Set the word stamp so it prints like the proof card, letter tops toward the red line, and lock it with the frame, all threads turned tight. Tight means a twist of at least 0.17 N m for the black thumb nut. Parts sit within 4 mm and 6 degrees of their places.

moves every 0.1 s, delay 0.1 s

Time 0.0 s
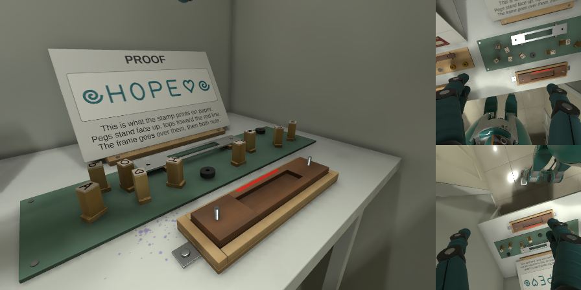C522 R558471299500600500409500458126t500425646i512574647m488574647e624442278 L473483306500600501591499541126t500575645i512426647m488426647e413443264

hold
B497500506
B491501519
B483502537
B475503551
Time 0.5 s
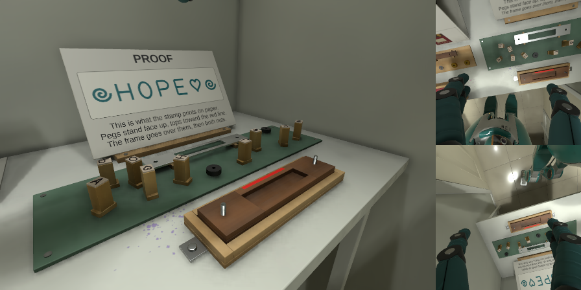C522 R557471299500600500410500456126t500425646i512574647m488574647e624442277 L472483304500600500591500542126t500575645i512426647m488426647e413443263

B471503559
B471503560
B475503554
B481502540
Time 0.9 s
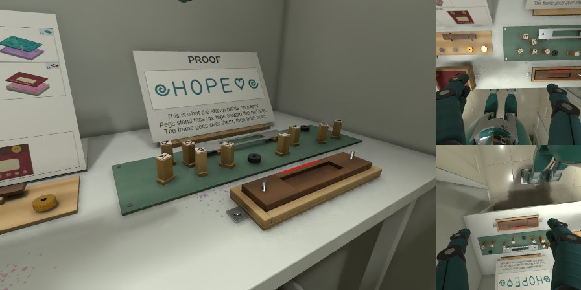C522 R558470299500600500411500455126t500425646i512574647m488574647e626441279 L473482302500600501590499544126t500575645i512426647m488426647e415443263

B490501522
hold
hold
hold
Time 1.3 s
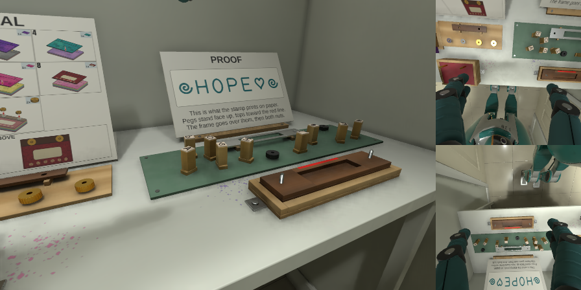C523 R560468304500600500410500457126t500425646i512574647m488574647e625439283 L475480310500600501591499541126t500575645i512426647m488426647e415440268

hold
hold
hold
hold
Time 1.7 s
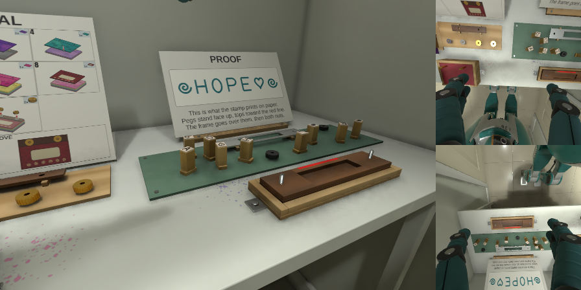C522 R560472302500600500410500457126t500425646i512574647m488574647e625443281 L475484307500600501591499542126t500575645i512426647m488426647e415445265

R500498500t500504500i500496500m500496500 Lt500496500i500504500m500504500
R500496500t500512500i500488500m500488500 Lt500488500i500512500m500512500
Lt500488500i500512500m500512500
Rt500510499i500490499m500490499 Lt500490500i500511500m500511500
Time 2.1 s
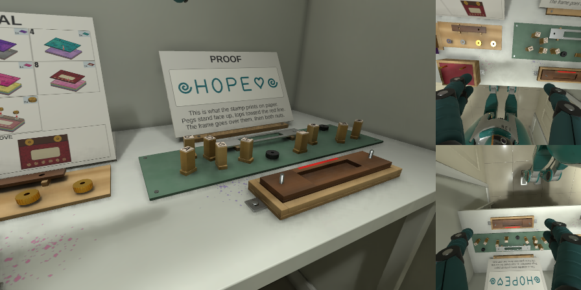C522 R560471302500600500410500457116t500433646i512566647m488566647e625443281 L475484307500600500591500542116t500567646i512434647m488434647e415444265

Rt500507499i500490499m500490499 Lt500493500i500511500m500511500
Rt500506500i500489500m500489500 Lt500494500i500511500m500511500
Rt500506500i500488500m500488500 Lt500494500i500511500m500511500
Rt500506500i500487500m500487500 Lt500494500i500511500m500511500
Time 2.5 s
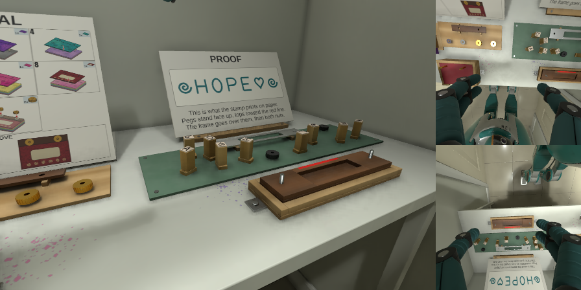C522 R560471302500600500410500457094t500442645i512553646m488553646e625443281 L475484307500600500591500542093t500558646i512447647m488447647e415444265

Rt500507500i500488500m500488500 Lt500493500i500511500m500511500
R500500501500499500500t500508500i500488500m500488500 Lt500492500i500511500m500511500
R501500502500497500500t500509500i500488500m500488500 Lt500491500i500512500m500512500
R501501502500496501500t500509500i500488500m500488500 Lt500491500i500512500m500512500
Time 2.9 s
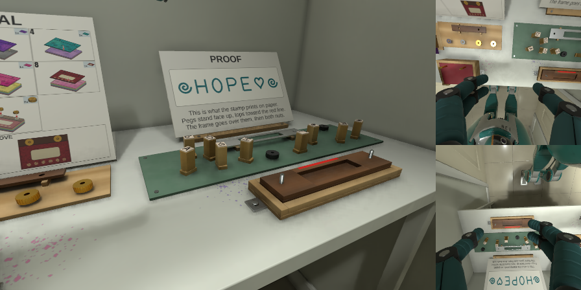C522 R560471302500600500410500456072t500450646i512539647m488539647e625443281 L475484307500600500591500542073t500550646i512460647m488460647e415444265

R502501503500495501500t500509500i500488500m500488500 Lt500491500i500512500m500512500
R502501504500494501500t500509500i500489500m500489500 Lt500492500i500505500m500505500
R502502505500493501500t500512500i500495500m500495500 Lt500489500i500506500m500506500
R502502505500492501500t500512500i500496500m500496500e502505501 Lt500488500
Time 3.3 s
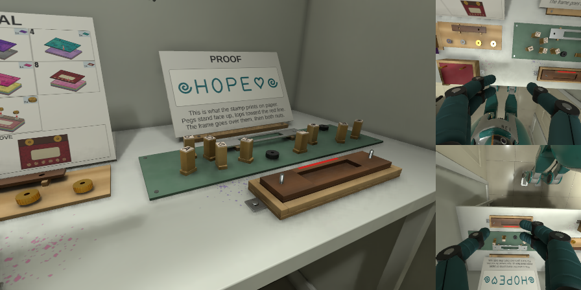C522 R561472304499600500414499448048t500461646i512525647m488525647e626443281 L475484307500600500591500542051t500539646i512471647m488471647e415444265

R503502506500491502500t500512500e502507501 Lt500491500i500501500m500501500
R503502507501490502500t500502499i500496499m500496499e502506500 Lt500494498i500507498m500507498
R503504507501490502500t500508498i500491498m500491498e502506500 Lt500496500i500501500m500501500
R503504508500488502500t500502500i500499500m500499500e502506500 Lt500494498i500504499m500504499
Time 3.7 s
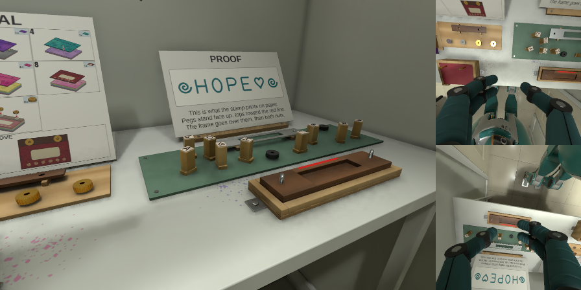C522 R562473306496600500422497437034t500472645i512522646m488522646e627445281 L475484307500600500591500542036t500528645i512476646m488476646e415445265

R503504509500487502500t500508498i500497499m500497499e502506501 Lt500489498i500506499m500506499
R502505509501486502500t500501501i500504501m500504501e502508502 Lt500499500i500499500m500499500
R502504510501485503500e502509502 Lt500503501
R502506511501484503500i500504501m500504501e501508502
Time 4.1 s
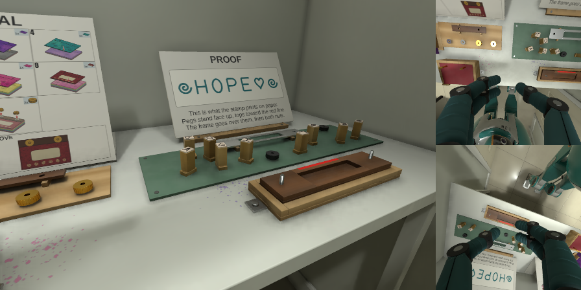C522 R563475310493600499437495422026t500477644i512520646m488520646e628449281 L475484307500600501591499542027t500522644i512478646m488478646e415444265

R501507511501483503500e501509503
R500507511501482504500e501511504
R500507512501482504500e500511505
R499508513502481503500e499511507
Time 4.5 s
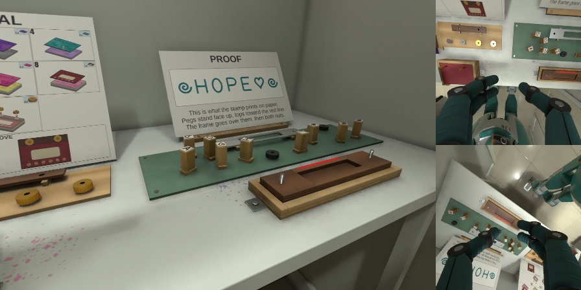C522 R563477315487599498460493409030t500476645i512523646m488523646e628452282 L475484307500600500591500542033t500526645i512475646m488475646e415444265

R498509513502480503500e498511508
R496509513502479504500e497510508
R495510513502478504500e496512510
R494509513503477504500e495509510
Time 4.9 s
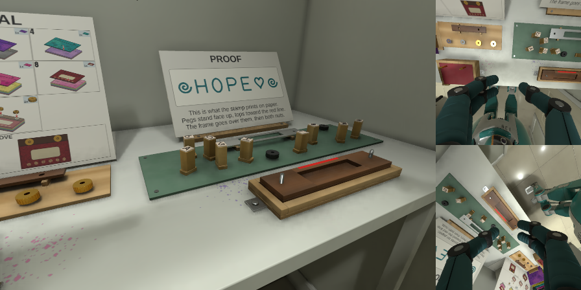C522 R561481321483598495490494401030t500476645i512523646m488523646e627457286 L475484307500600500591500542034t500526645i512475646m488475646e415445265

R492509513504476504500e494508511
R491510513503476503500e493510513
R489508514504476503500e491507514
R488509513504476503500e491506513
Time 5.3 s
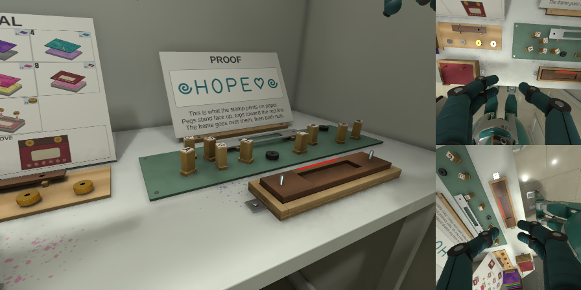C522 R558486326480598493526498403030t500476645i512523646m488523646e624461291 L475485307500600501591500542034t500526645i512475646m488475646e416444265

R487508513504475503500e490505514
R487508512504475502500
R486506512504475502500e489501514
R486507511504475502500e489501513
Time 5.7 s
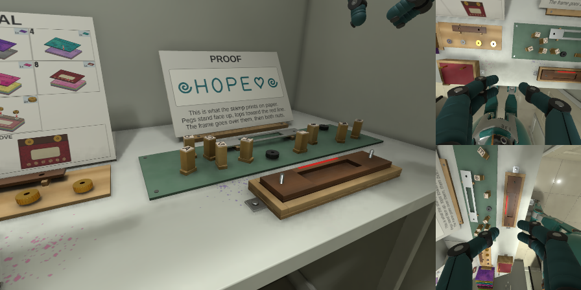C522 R552489332479597491560505420030t500476645i512523646m488523646e620463297 L475484307500600501591500542034t500526645i512475646m488475646e415444265

R485505511505475501500e488499513
R485504510505476501500e487497513
R486503510505476500500e487494512
R486504509505477500500e488496511
